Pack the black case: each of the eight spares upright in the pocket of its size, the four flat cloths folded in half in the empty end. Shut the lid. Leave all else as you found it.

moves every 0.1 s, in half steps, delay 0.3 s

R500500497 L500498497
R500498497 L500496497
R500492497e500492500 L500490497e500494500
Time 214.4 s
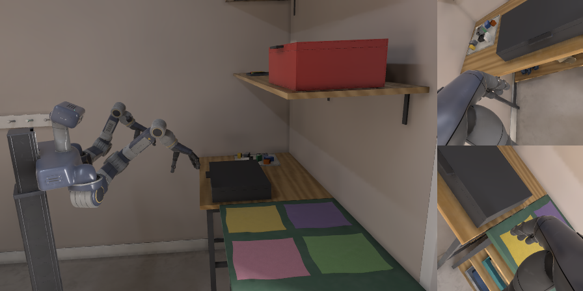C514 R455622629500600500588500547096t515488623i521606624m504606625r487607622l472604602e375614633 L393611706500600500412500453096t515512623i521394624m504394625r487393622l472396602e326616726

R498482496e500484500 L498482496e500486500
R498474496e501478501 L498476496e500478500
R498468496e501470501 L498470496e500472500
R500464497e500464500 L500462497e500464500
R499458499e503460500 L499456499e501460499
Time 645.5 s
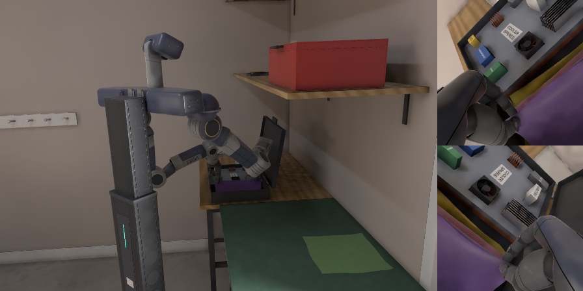C514 R546659686499600493486507599000t516540623i517554624m507545563r490543556l478541551e535607588 L494660683503600492488492401000t516460623i517445624m507455563r490457556l478458551e419633634

R497518516 L498518517
R498518511 L496518513
R498516509500500500500 L496516510499500501500
R497512506 L497514506
R497508503 L499508504
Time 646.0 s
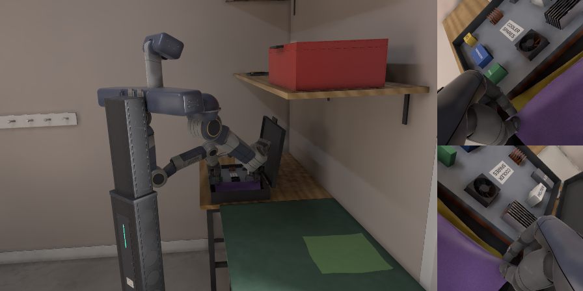C514 R546664692500600490486510599000t516540623i517554624m507545563r490543556l478541551e533603597 L494664688503599490488491401000t516460623i517445624m507455563r490457556l478458551e420633635

R497504500 L497504500
hold
hold
R500498497499500499500
hold
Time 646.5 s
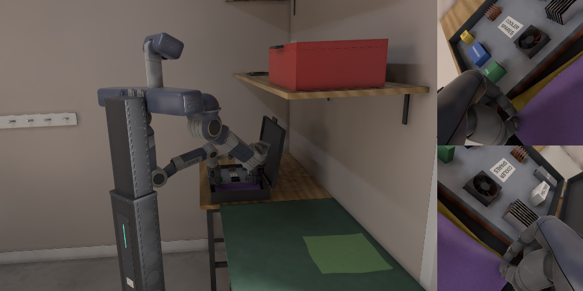C514 R545667693500599490486510599000t516540623i517554624m507545563r490543556l478541551e531603599 L493667690502599489489490401000t516460623i517445624m507455563r490457556l478458551e420633635

hold
R499498499 L499498501
R497498500501500501500t500502499i500498499m500500502r500499502l500500501 L500498503t500498499i500502499m499500502r500501502l500501501
R497496503t500494501i499506501m500499506r501496504l501497503 L500498503t499507501i499494501m499500504r500501503l501502505
R497496503t499488502i498512502m500497508r500498508l501498505 L499496504t499512502i499489502m499501509r500502508
R497492503t499488502i498512502m500499508r500499507l500499504 L499492504t499512502i499489502m500501508r500501505
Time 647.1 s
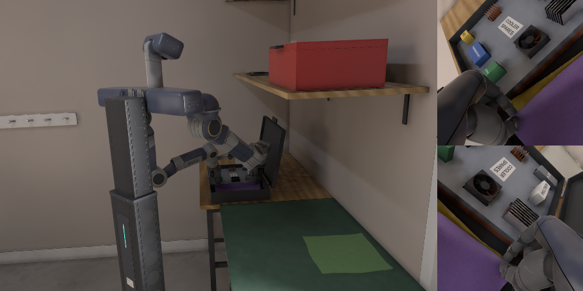C514 R546667693500599489486511598000t516540623i517554624m507545563r490543556l478541551e531602600 L493667690502599489488490401000t516460623i517445624m507455563r490457556l478458551e420633635

R497490503i499507501l500500503 L499490504
R496486502t500497500m499501503r500500502 L499488501m500500502r500500502l500500502
R497482500m499500502r500500502l501500502 L497484500m500500502
R500478497r500500501 L499480499r500500502
R498474496503500500500m500500501l500500502 L500476497503500500500r500500502l500500502
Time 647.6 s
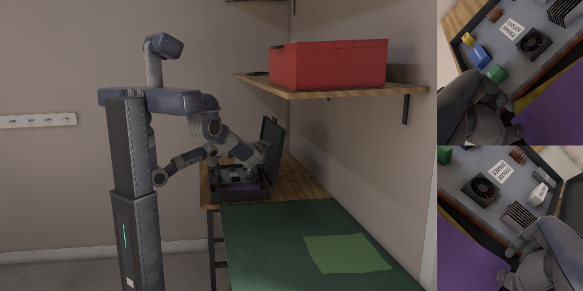C514 R546666695500599490486510598011t515528624i515566626m507543572r490540565l478539557e531601601 L493666691502599489488490401011t515472624i516434625m506457573r490459563l479460556e421633636

R500464494507500501500 L500464494507500498500
R501456490510500501500l500500501 L498454493510500498500
R499448480510502501500e521510462 L498448487510502498500l501501501
R497448470511506502500e522514452 L498448482511506499500
R500452462511510502500 L499452477511508499500
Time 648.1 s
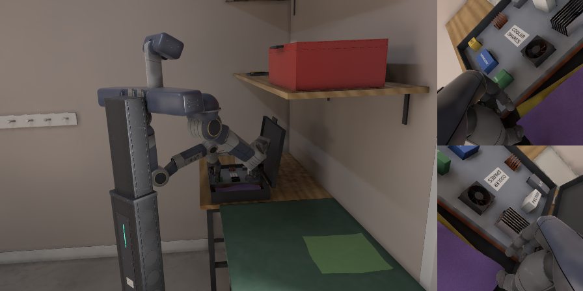C514 R545660695499600492486508599012t515527624i515566626m506543574r490540566l478539559e532602598 L493660691503600492489492401013t515473625i516433626m506457574r490459565l478460559e422633636

R501458457510510501500 L499458475510508498500
R500468462507508501500 L499468477507508498500
R499478472504506501500 L499478486506506500500
R498488485501504501500 L498488493
hold
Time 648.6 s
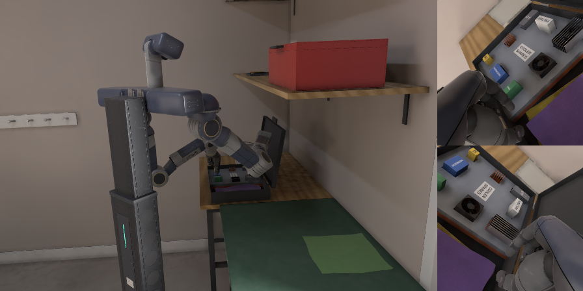C514 R546647687498600503492497600012t515527624i515566626m506544574r490540566l478539559e537607584 L493647687504600502483502401013t515473625i516433626m506457574r490459566l479461560e421633635

hold
R498498487500506500500t500498500i500501500 L500498497500506500500t500502500i500499500
R497496470499512501500 L501496493500512500500
R496494453497520503500 L502494489499516499500t500501500
R499494442497526503500 L502494489497520500500
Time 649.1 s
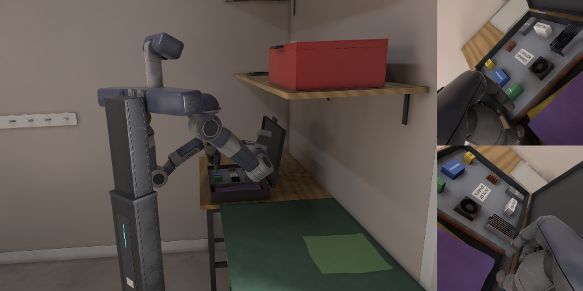C514 R546644684498600505495495600012t515527624i515566626m506544574r490540566l478539559e537609580 L493644685504600504481505402013t515473625i516433626m506457574r490459566l479461560e421633635

R497494438497528503500 L504494487497522500500
R496494439497526503500 L506494487497522500500
R493494439497526503500 L506494487499522501500
R493494439496528504500 L508494488499522501500
R493494445496526504500 L508494488497520500500
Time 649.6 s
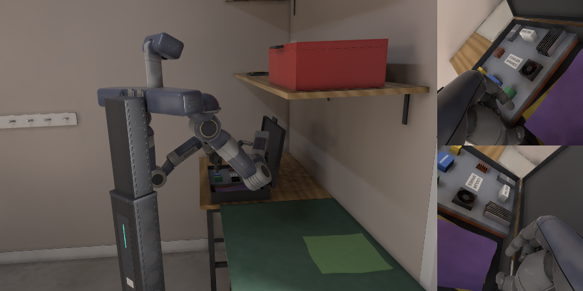C514 R546643671496600504515496599015t515525624i515567626m506544574r490540566l478539559e533616570 L495642682505600502465503406015t515474625i516432626m506457574r490459566l479461560e419633635

R493494454497520503500e480516474 L508494488497518500500
R493496466499514501500 L507494490499514501500
R495498476499510501500 L504496493500510500500
R497498489499506501500
hold
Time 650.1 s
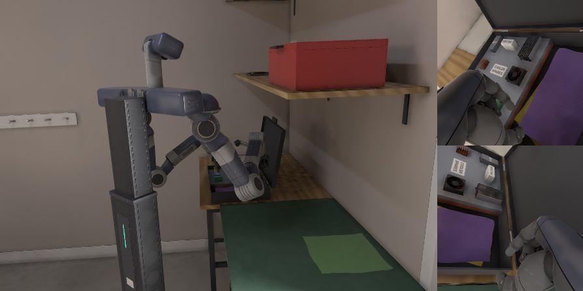C514 R544641656494600504538499592015t515525624i515567626m506544574r490540566l478539559e525623560 L497641679504600499448501415015t515474625i516432626m506457574r490459566l479461560e420633635

hold
R499498499
hold
B500498494
B499495484
